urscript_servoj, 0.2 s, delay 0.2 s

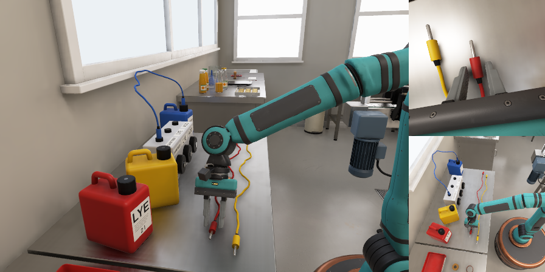R joints -26 -2 119 29 63 82, 508 328 19, -16 41 -90, 94 35 0, 30. Camera 180 866 497, 52 -79 -34, -84 -54 -2
servoj([-0.4574, -0.0302, 2.0812, 0.5083, 1.0994, 1.4378])
rq_move(186)

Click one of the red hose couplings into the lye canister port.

servoj([-0.4606, -0.0268, 2.0852, 0.5102, 1.0918, 1.4374])
